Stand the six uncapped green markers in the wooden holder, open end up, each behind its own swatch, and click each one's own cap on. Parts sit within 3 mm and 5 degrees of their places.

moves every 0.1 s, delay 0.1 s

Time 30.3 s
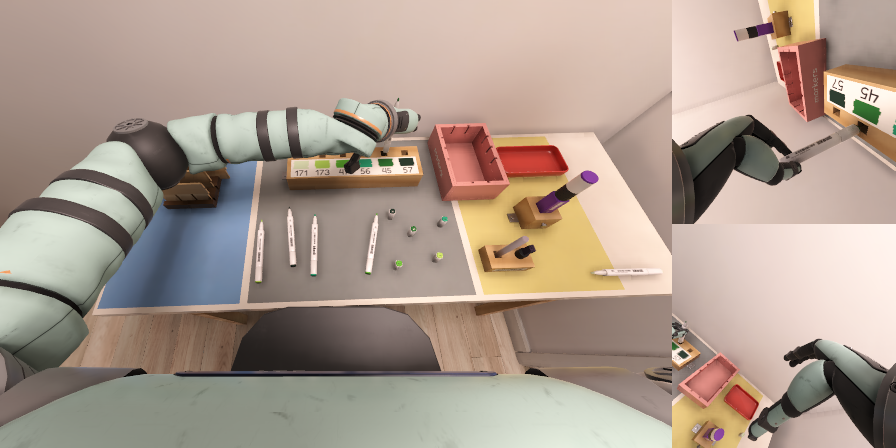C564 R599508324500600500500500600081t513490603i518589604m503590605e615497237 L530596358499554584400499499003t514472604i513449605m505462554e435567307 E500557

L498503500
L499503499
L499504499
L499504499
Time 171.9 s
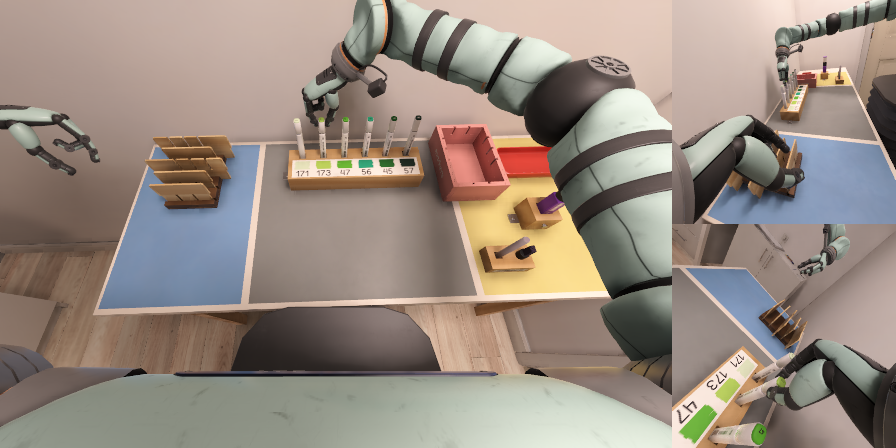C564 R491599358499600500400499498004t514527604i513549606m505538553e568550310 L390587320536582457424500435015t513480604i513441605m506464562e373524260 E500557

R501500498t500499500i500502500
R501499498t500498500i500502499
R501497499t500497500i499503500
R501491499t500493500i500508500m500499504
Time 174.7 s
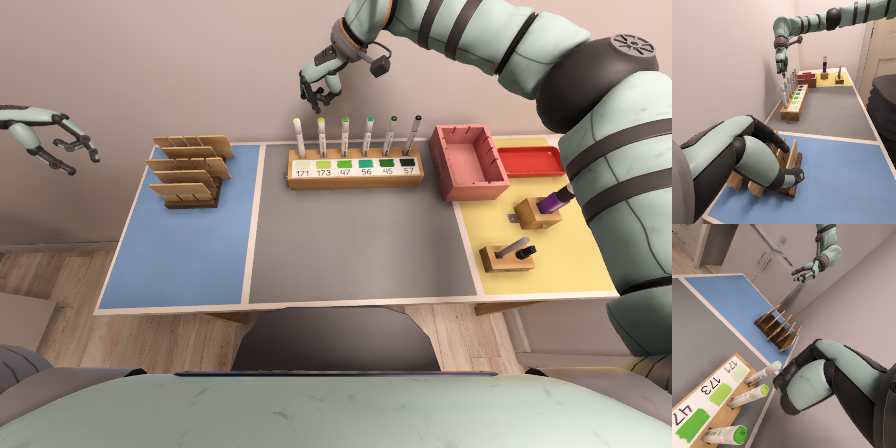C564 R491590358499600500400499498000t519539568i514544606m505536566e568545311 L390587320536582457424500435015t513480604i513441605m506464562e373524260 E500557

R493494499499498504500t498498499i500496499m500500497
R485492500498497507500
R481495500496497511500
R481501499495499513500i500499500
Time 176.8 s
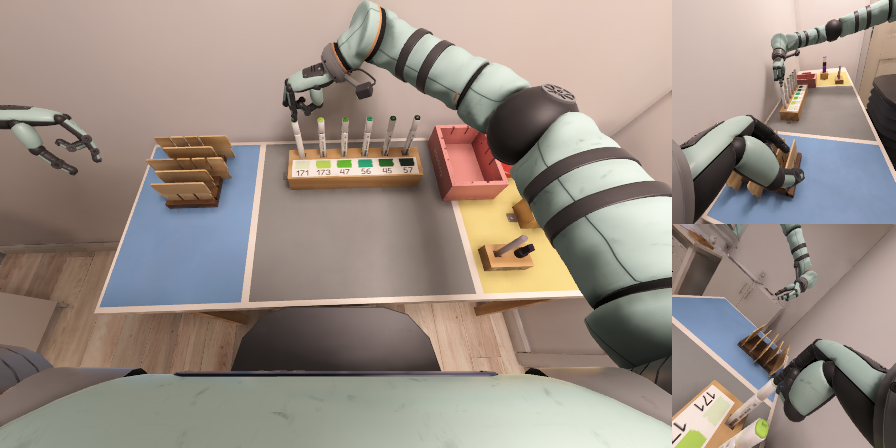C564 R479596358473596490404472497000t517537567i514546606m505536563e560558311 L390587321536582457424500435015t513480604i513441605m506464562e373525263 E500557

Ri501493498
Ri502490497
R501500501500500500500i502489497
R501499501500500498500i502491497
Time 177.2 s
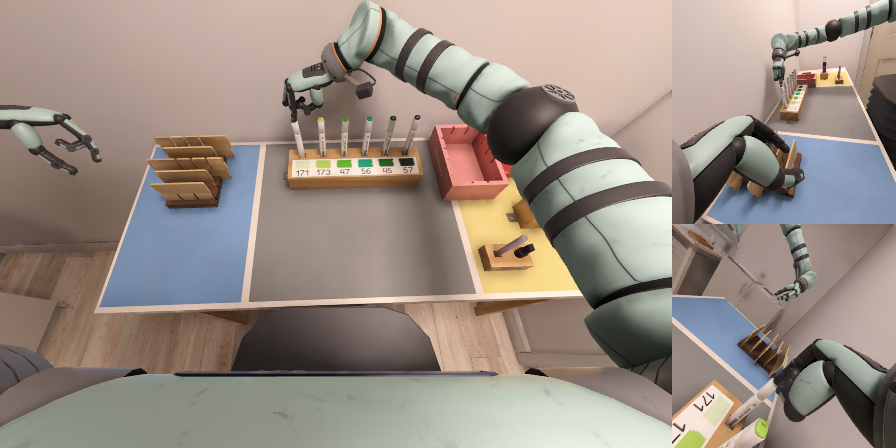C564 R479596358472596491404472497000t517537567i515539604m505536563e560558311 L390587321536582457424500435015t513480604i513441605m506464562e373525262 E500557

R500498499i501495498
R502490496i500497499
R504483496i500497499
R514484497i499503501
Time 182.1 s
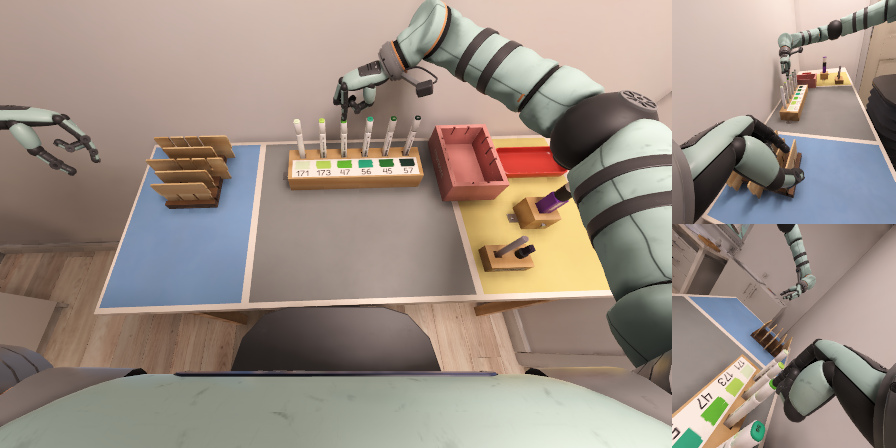C564 R505596360473596491404473497000t517537567i514544606m505536563e580558308 L390587320536582457424500435015t513480604i513441605m506464562e373525262 E500557

R502516502
Ri501495499
Ri501494498
Ri501493498
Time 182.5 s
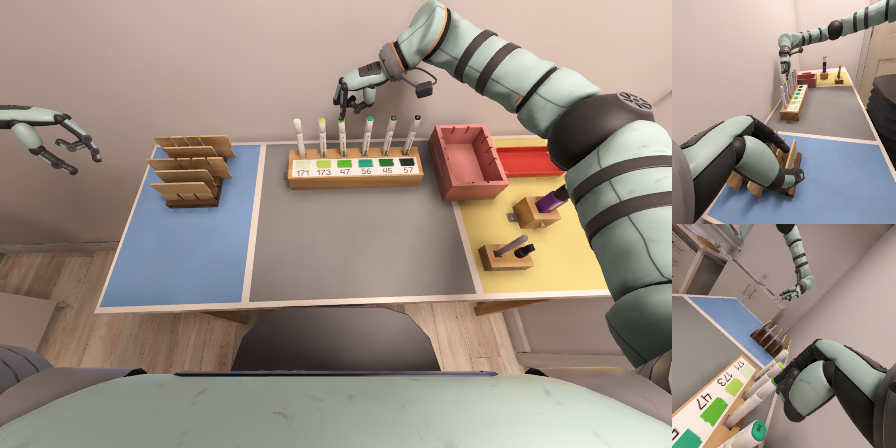C564 R505596360472596491404472497000t517537567i513548607m505536563e580558308 L390587321536582457424500435015t513480604i513441605m506464562e373525263 E500557

Ri502490497
Ri502486496
R501499501500500499500i502485496
R501499500500500497500i503484495
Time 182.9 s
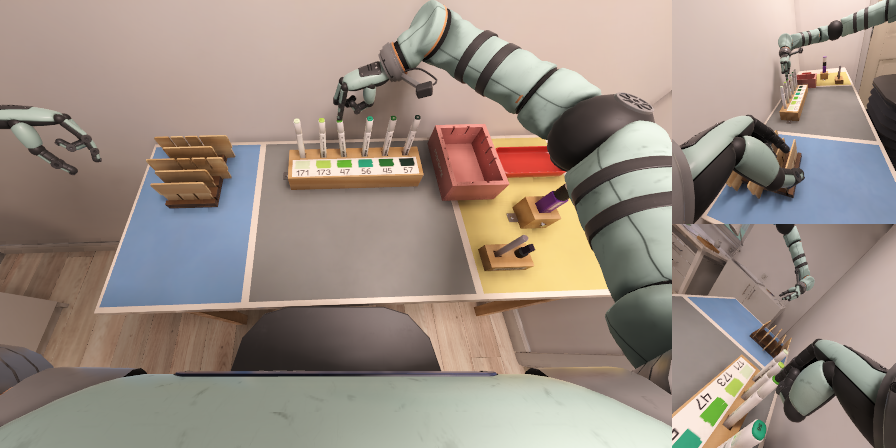C564 R505596360472596491404472497000t517537567i513549607m505536563e580558308 L390587321536582457424500435015t513480604i513441605m506464562e373525262 E500557

R501497499i502489496
R502489497i501492497
R507483496i501496498
R519486497i500501501
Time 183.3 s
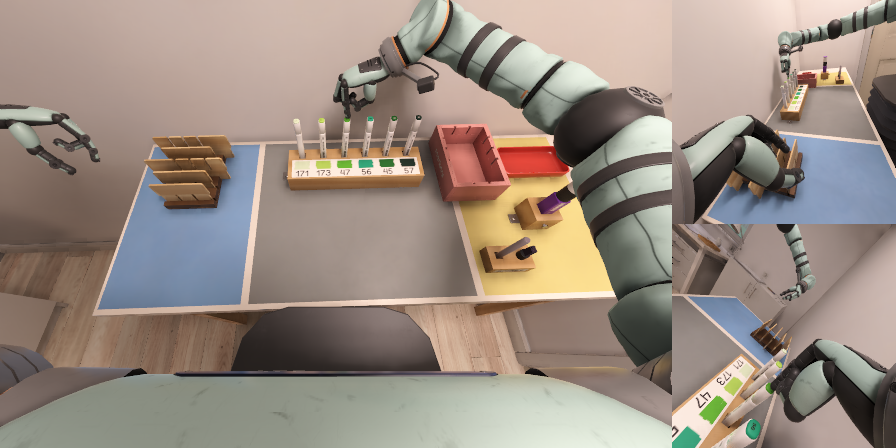C564 R505593359474596491404474497000t517537567i515534602m505536563e582555306 L390587320536582456424500435015t513480604i513441605m506464562e373524260 E500557

R528494499i499505502
R531502501i499504502
R525504500i499503501
R512502499i499502501
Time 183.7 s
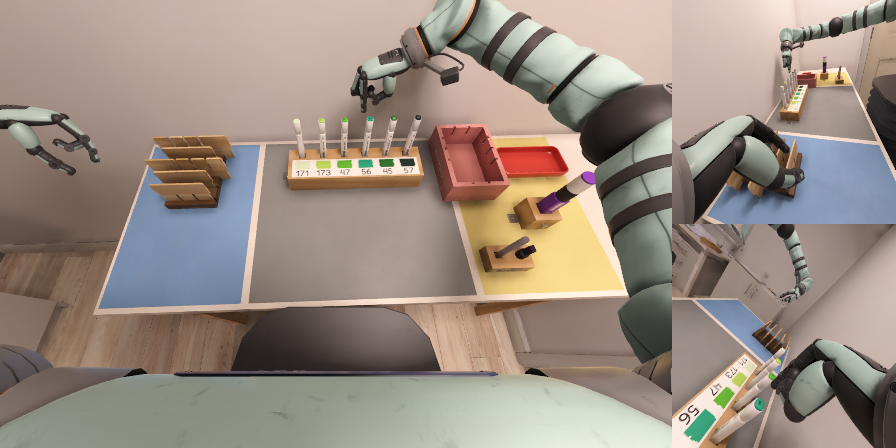C564 R516592359474596491404474497000t517537567i515538604m505536563e588554304 L390587320536582457424500435015t513480604i513441605m506464562e373524260 E500557

R503500499
hold
hold
hold
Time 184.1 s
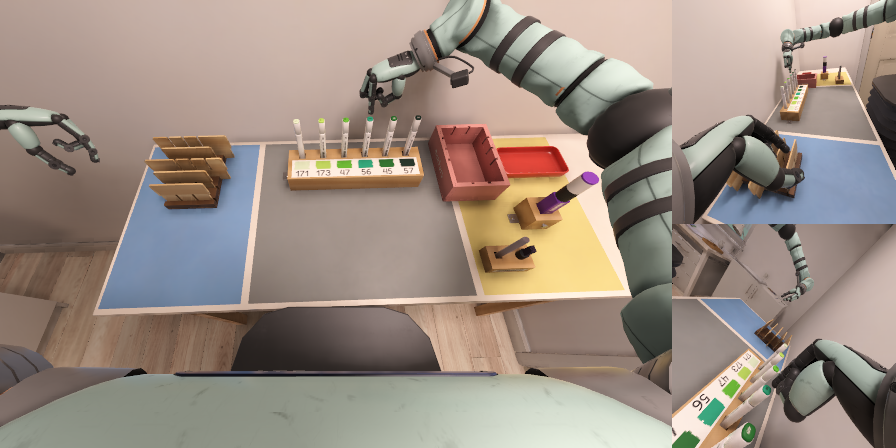C564 R518592359475596491403474497000t517537567i514540604m505536563e589554304 L390587320536582457424500435015t513480604i513441605m506464562e373524260 E500557

hold
R501505498
R501513498
R501515498
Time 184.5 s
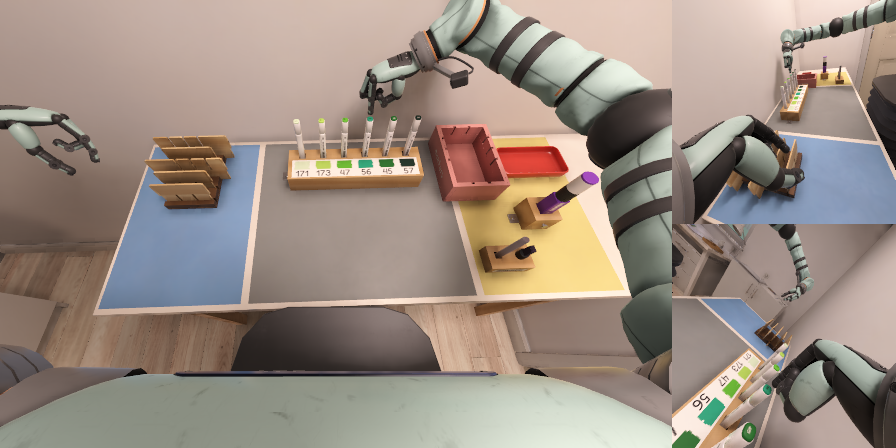C564 R518594359475596491403474497000t517537567i514540605m505536563e588556304 L390587320536582457424500435015t513480604i513441605m506464562e373524260 E500557

R501513498
R502514499
R502515500
R502516500499500499500
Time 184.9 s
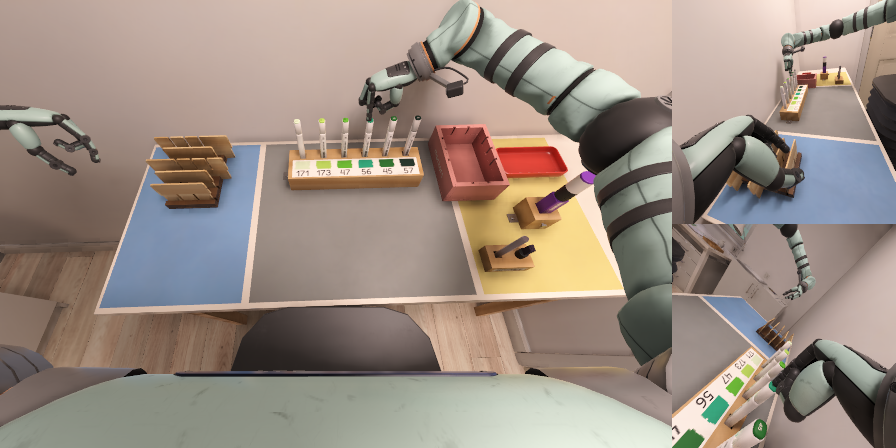C564 R518597360474596491404473496000t517537567i514541605m505536563e588557306 L390587320536582457424500435015t513480604i513441605m506464562e373525262 E500557

Ri500499500
Ri500499500
hold
Ri500499500
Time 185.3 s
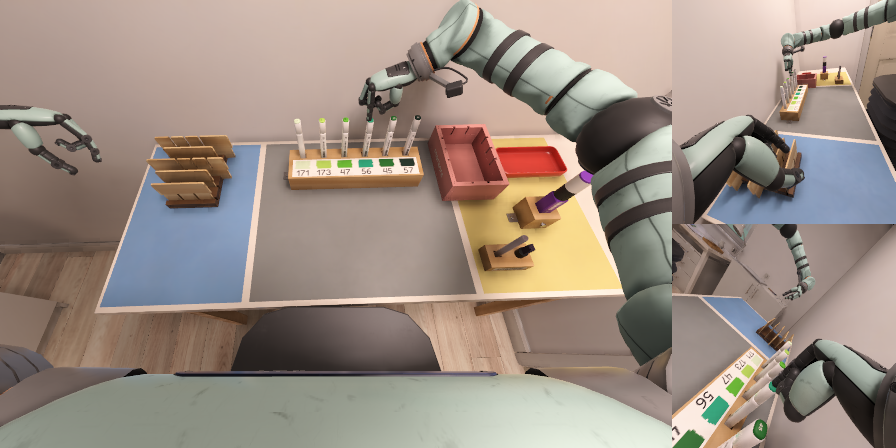C564 R518597360474596491404473497000t517537567i514540605m505536563e587557306 L390587321536582457424500435015t513480604i513441605m506464562e373525263 E500557

hold
R501500501500500500500
R502499501500500499500
R502500500
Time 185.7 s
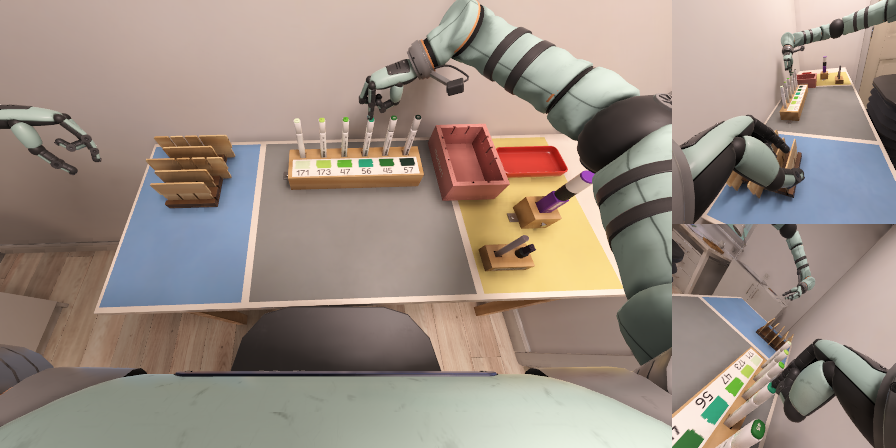C564 R518596360474596490404474496000t517537567i515539604m505536563e587556305 L390587320536582456424499435015t513480604i513441605m506464562e373524261 E500557

R502493497i500501500
R502485495
R510483497500500500500
R522489499
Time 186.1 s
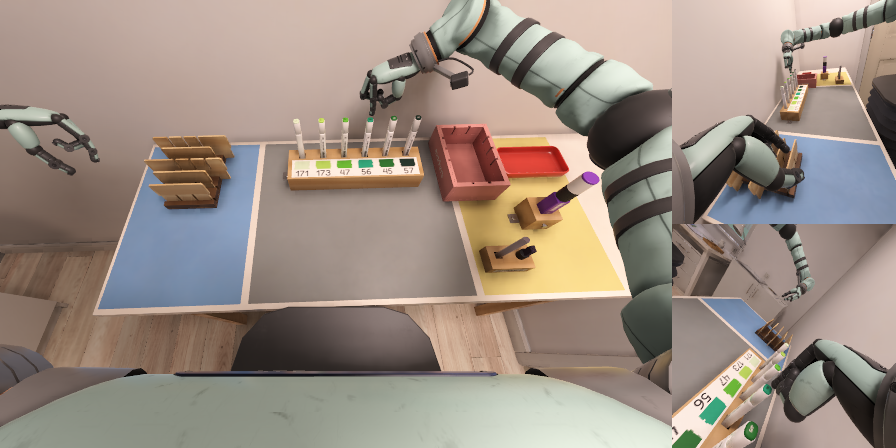C564 R520592359475596490403474497000t517537567i515538604m505536563e590554304 L390587320536582457424500435015t513480604i513441605m506464562e373524260 E500557

R529497500i500501500
R530503500
R521504500i499502501
R510502499
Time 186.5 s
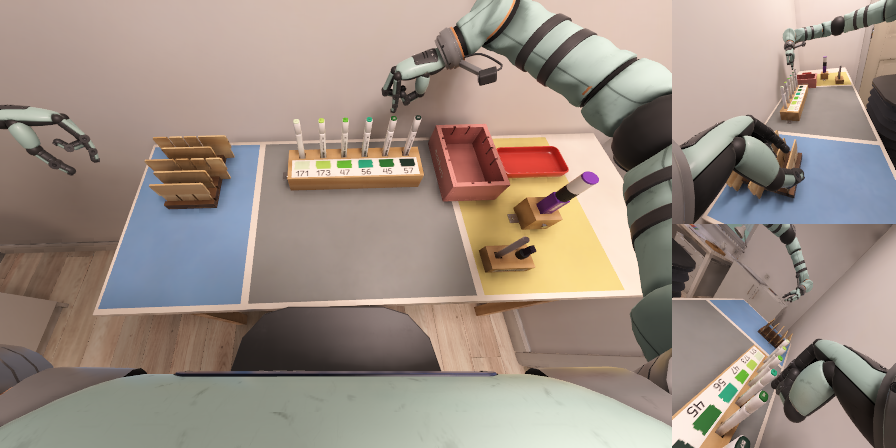C564 R530592360474596490404474497000t517537567i515538604m505536563e594553301 L390587320536582457424500435015t513480604i513441605m506464562e372524260 E500557

Ri500501501
Ri500501500
Ri500501500
hold
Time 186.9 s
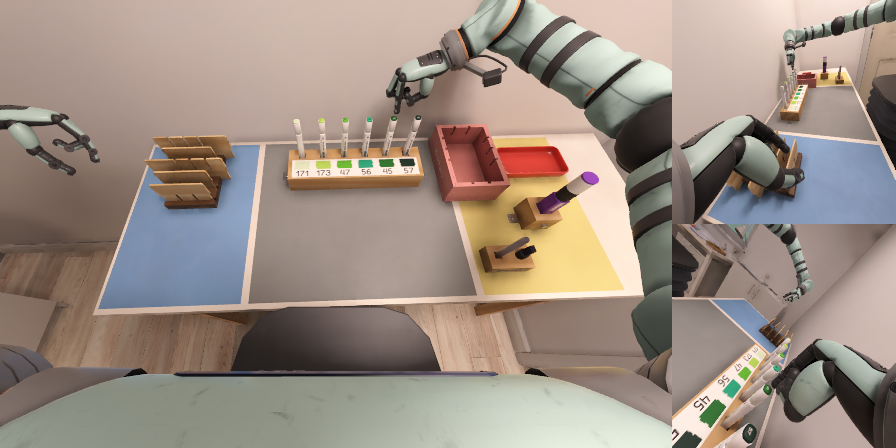C564 R531592360475596490403474497000t517537567i515539604m505536563e595553301 L390587320536582457424500435015t513480604i513441605m506464562e373524260 E500557

R500501499
R500509499
R500515498
R500514498
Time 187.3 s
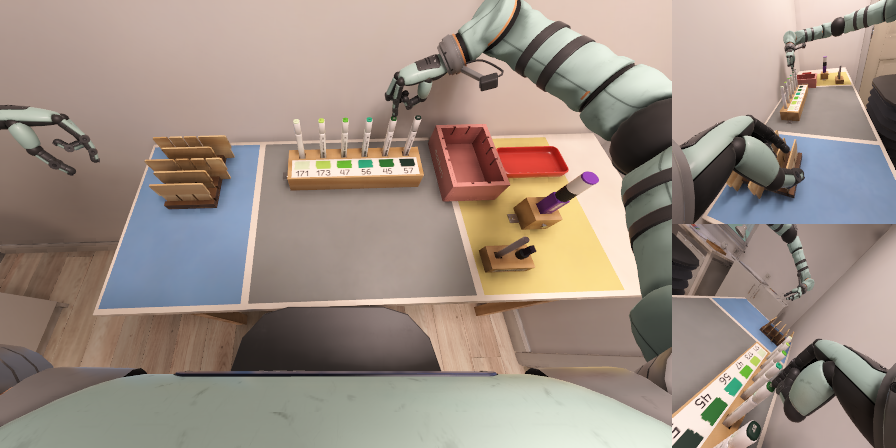C564 R530595360474596490404474497000t517537567i515540604m505536563e594555301 L390587320536582457424500435015t513480604i513441605m506464562e373524260 E500557

R501515499i499503501
R502516500
R502517500
R502517501i500502501
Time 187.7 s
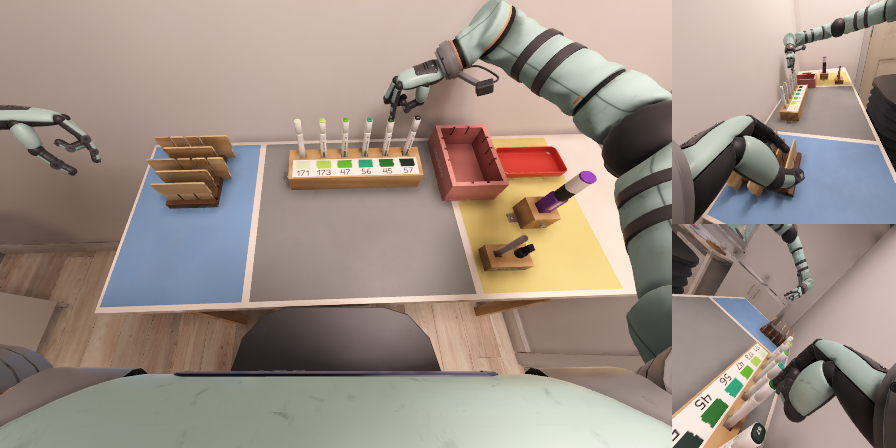C564 R530596361473596491404473496000t517537567i514544606m505536563e594556303 L390587321537582457424500435015t513480604i513441605m506464562e373525263 E500557

Ri500499500
Ri501495499
Ri501494498
Ri501493498
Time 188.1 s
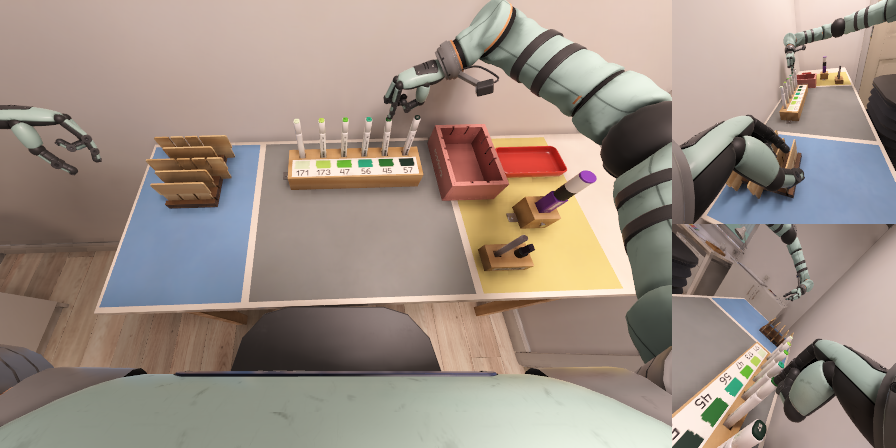C564 R530596361473596491404472497000t517537567i514546606m505536563e593556303 L390587321536582457424500435015t513480604i513441605m506464562e373525263 E500557

Ri501492498
R501500501500500499500i502491497
R502500501500500498500
R501497499
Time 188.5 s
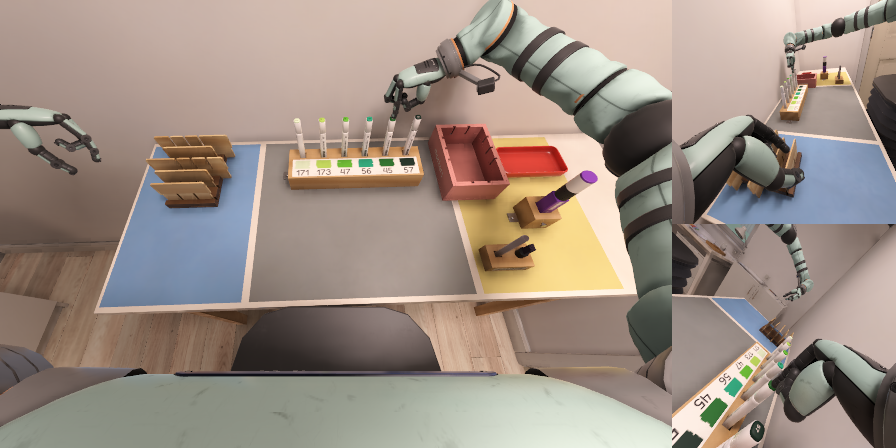C564 R530596360473596490404473497000t517537567i515537603m505536563e594555302 L390587320536582456424499435015t513480604i513441605m506464562e373524261 E500557

R501488496i500497499
R505482496i500498499
R516485497i500501500
R526493499
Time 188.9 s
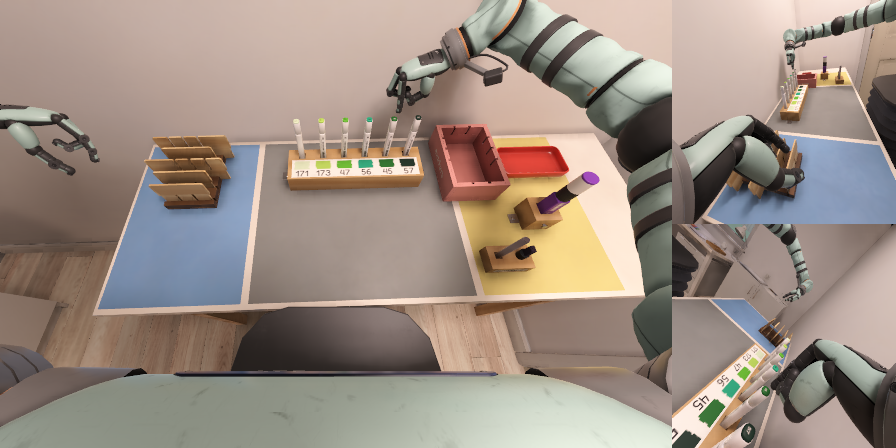C564 R533591360474596491404474496000t517537568i515536603m505536563e596552301 L390587320536582457424500435015t513480604i513441605m506464562e373524260 E500557

R530501501499500500500i499502501
R527505501i500501500
R515503500i499501501
hold
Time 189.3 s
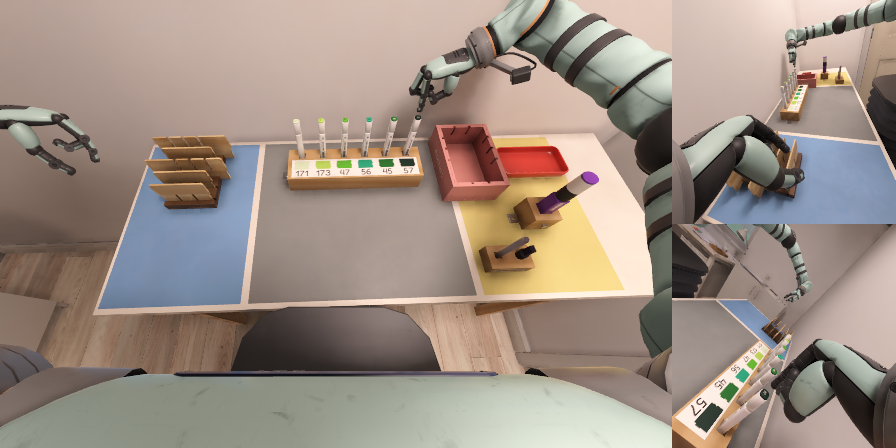C564 R543592360474596490404474497000t517537567i515537604m505536563e599552299 L390587320536582456424499435015t513480604i513441605m506464562e372524260 E500557

hold
Ri499503501
R501499498
R502502498i500502501
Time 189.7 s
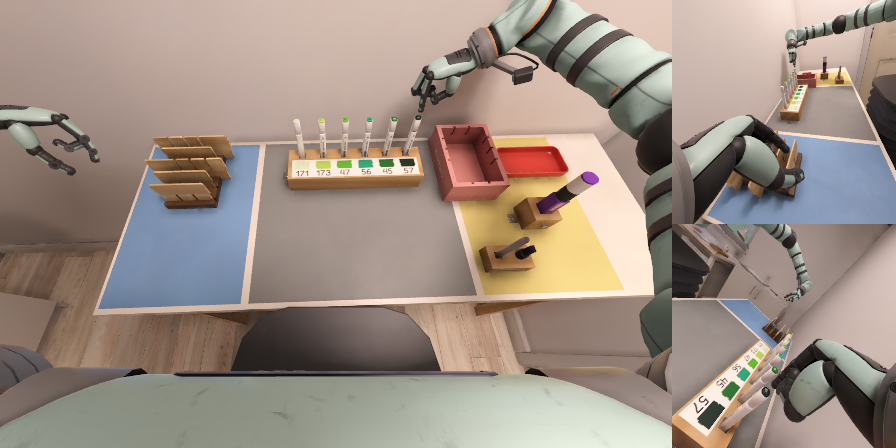C564 R543592360475596490403474497000t517537567i515540604m505536563e599552299 L390587320536582457424500435015t513480604i513441605m506464562e373524260 E500557

R502510498
R502516498
R501516499
R501515499
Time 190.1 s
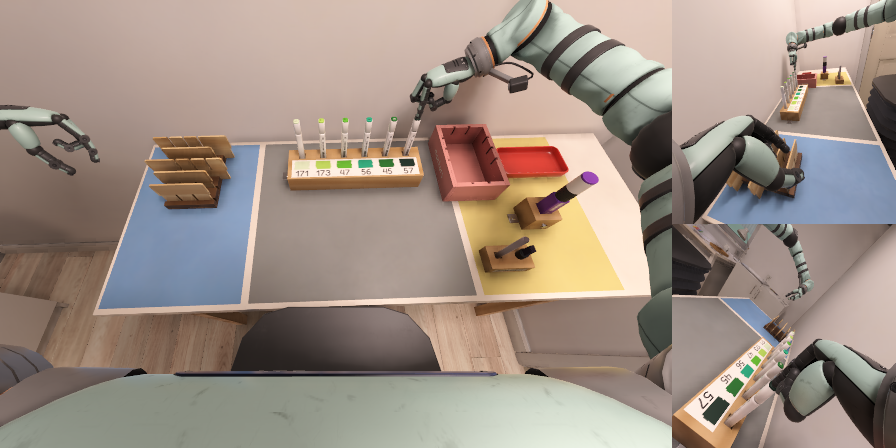C564 R544596360474596490404473497000t517537567i515542605m505536563e599554299 L390587320536582457424500435015t513480604i513441605m506464562e373524261 E500557

R502516499
R503517500
Ri500496499
R502516501
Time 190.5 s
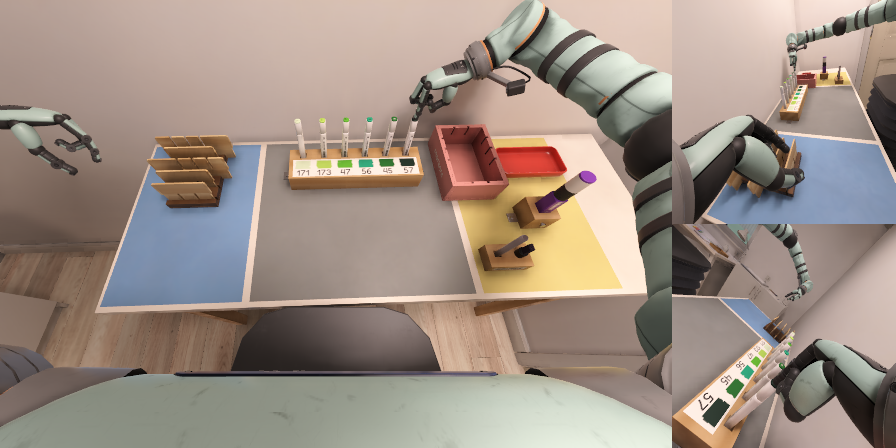C564 R544596361473596490404472496000t517537567i514545606m505536563e598555301 L390587321537582457424500435015t513480604i513441605m506464562e373525263 E500557

Ri500494498
Ri501493498
Ri501492498
hold
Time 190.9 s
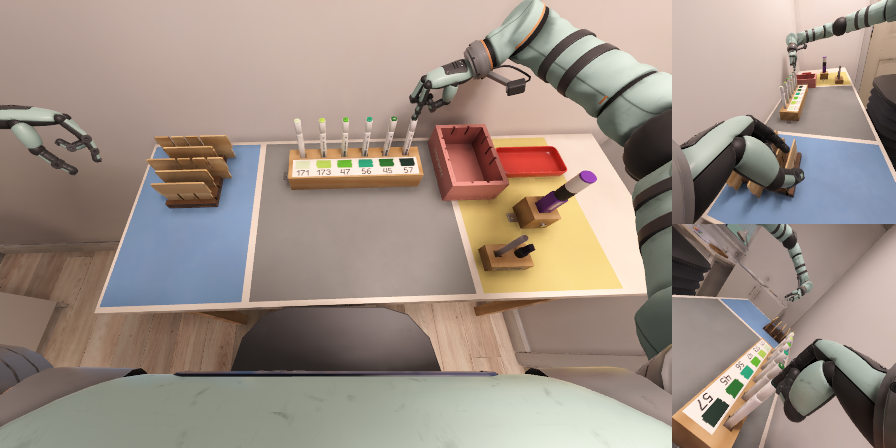C564 R544596361472596490404472496000t517537567i514545606m505536563e598555301 L390587321536582457424500435015t513480604i513441605m506464562e373525263 E500557

R502500502500500500500i501491497
R502499501500500498500
R501497499i501495498
R502489496i500498499
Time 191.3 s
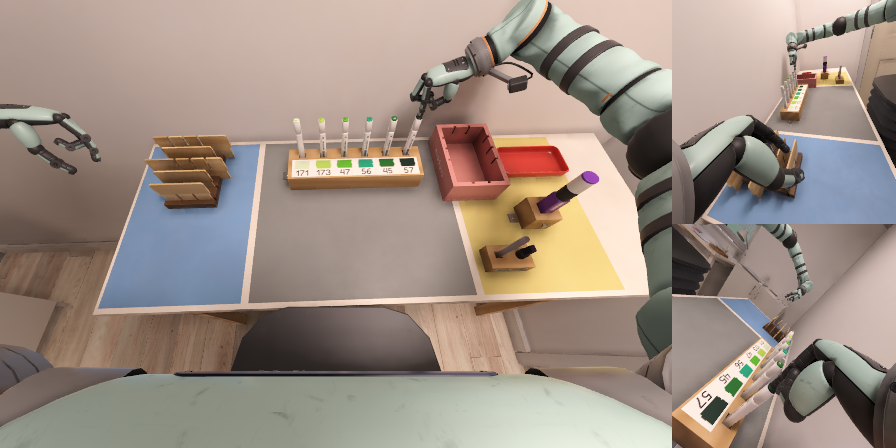C564 R544595360474596490404473496000t517537567i515537603m505536563e599554299 L390587320536582456424499435015t513480604i513441605m506464562e373524260 E500557

R501480495
R500474491i499503501
R501472485i499505502
R502473472
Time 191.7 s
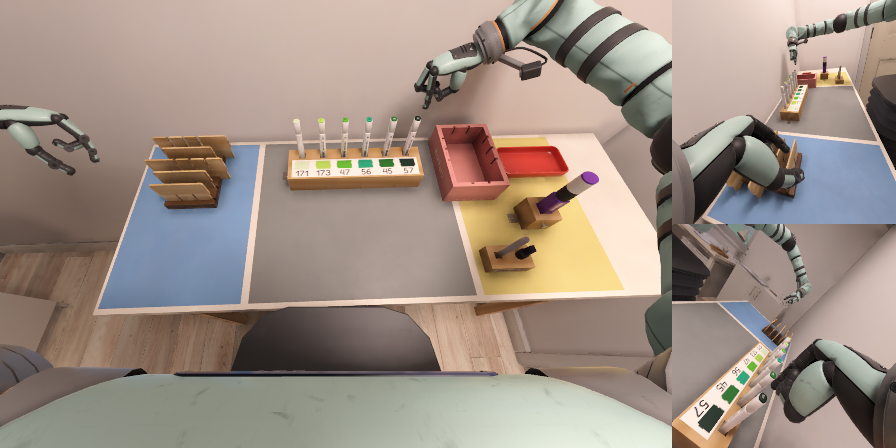C564 R544586357474596491403474496000t517537568i515538604m505536563e603549297 L390587320536582457424500435015t513480604i513441605m506464562e373524260 E500557

R503477460i500501500
R503485454i500501500
R503491455499500500500
R502496463i500500501
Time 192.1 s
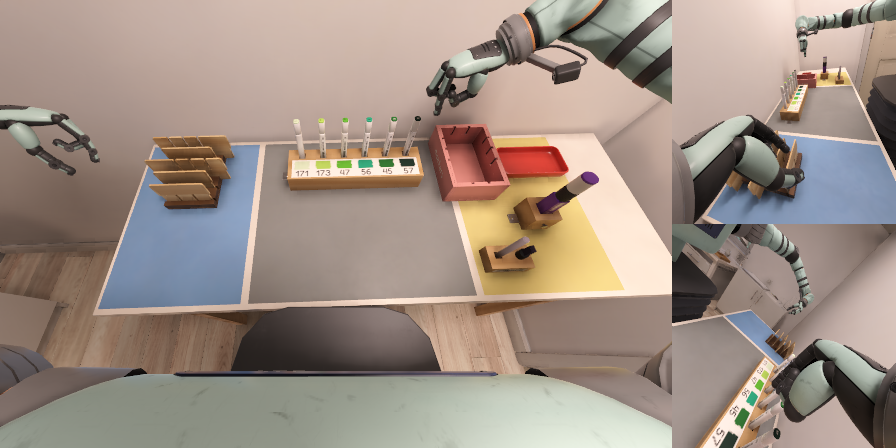C564 R545579339475596491403475497000t517537567i515540604m505536563e616545285 L390587320536582457424500435015t513480604i513441605m506464562e372524260 E500557

R501499474i500498500
R501500487i500499500
hold
Ri500501500
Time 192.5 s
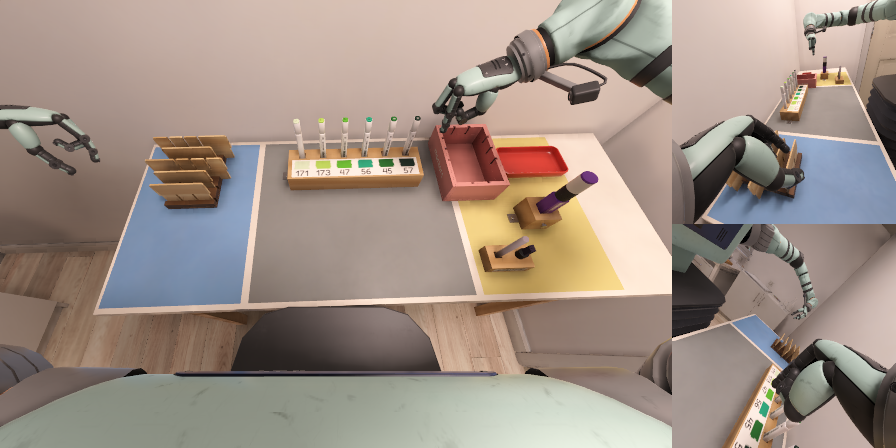C564 R545579333475596491403474497000t517537567i515539604m505536563e620544280 L390587320536582457424500435015t513480604i513441605m506464562e373524261 E500557

hold
Ri500501501
Rt500500508i499510503m500500504
Rt498492525i499526504m499503519
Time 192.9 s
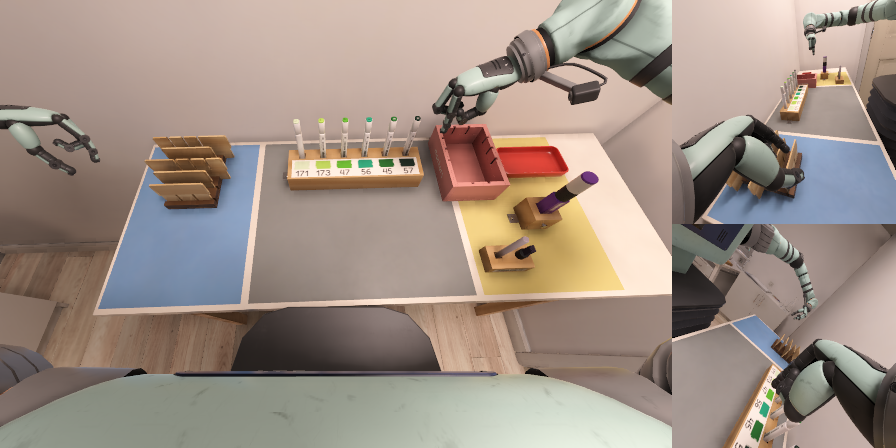C564 R545579333475596490403474497000t517537569i515541605m505536564e620545280 L390587320536582457424500435015t513480604i513441605m506464562e373524261 E500557

Rt496471536i501537502m499522536
Rt496457528i503540497m499542536
Rt497461513m501549523
Rt499475500i502518496m499531507
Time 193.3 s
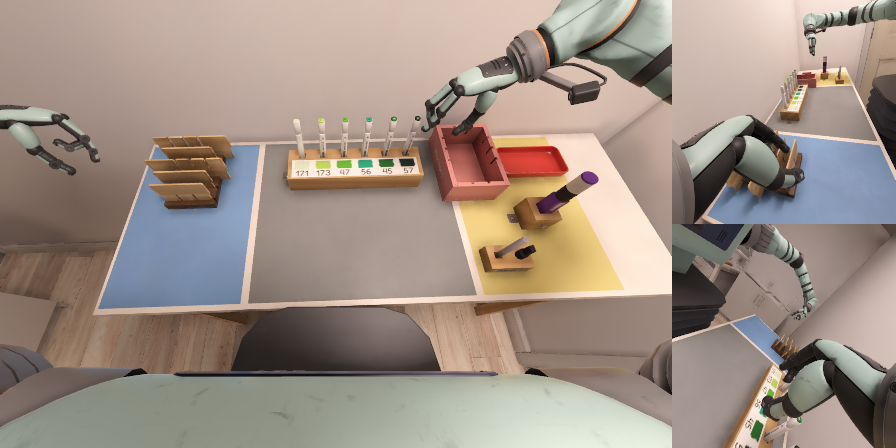C564 R545579333475596490403474497064t513500605i516581607m504572605e620545280 L390587320536582457424500435015t513480604i513441605m506464562e373524261 E500557

Ri502509498m499518501
hold
Rm500504500
hold
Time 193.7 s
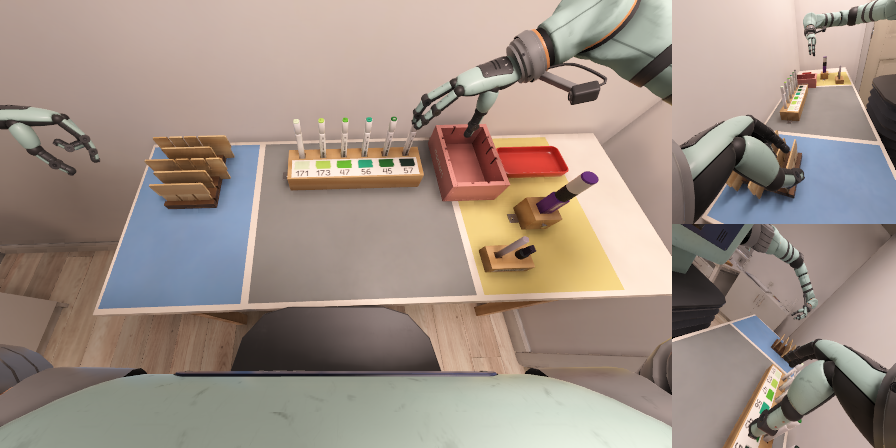C564 R545579333475596490403474497081t513490603i518589604m503590606e620545280 L390587320536582457424500435015t513480604i513441605m506464562e373524261 E500557

hold
hold
hold
hold
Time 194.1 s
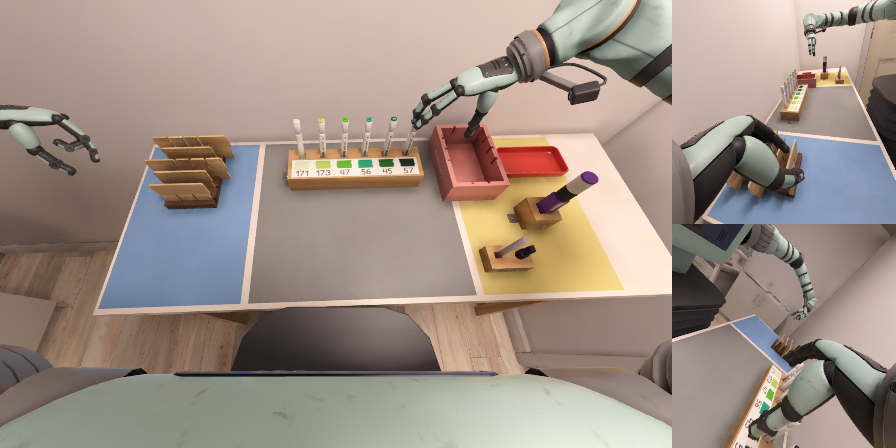C564 R545579333475596490403474497081t513490603i518589604m504590605e620545280 L390587320536582457424500435015t513480604i513441605m506464562e373524261 E500557

hold
hold
hold
hold
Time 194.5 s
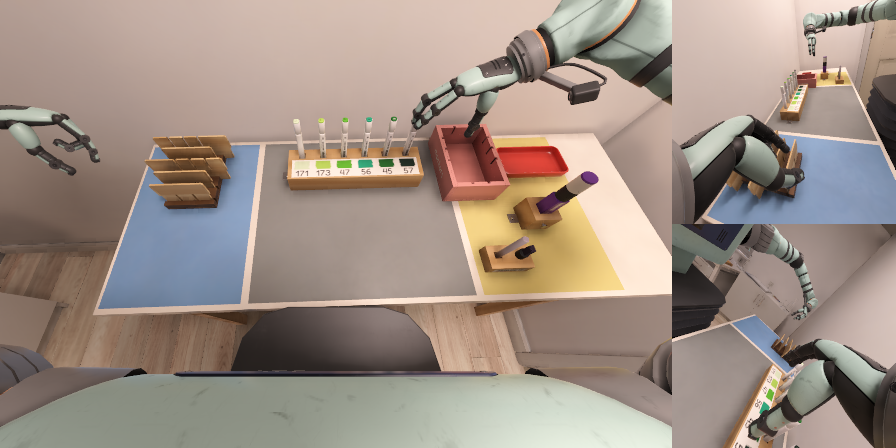C564 R545579333475596490403474497081t513490603i518589604m504590605e620545280 L390587320536582457424500435015t513480604i513441605m506464562e373524261 E500557

done
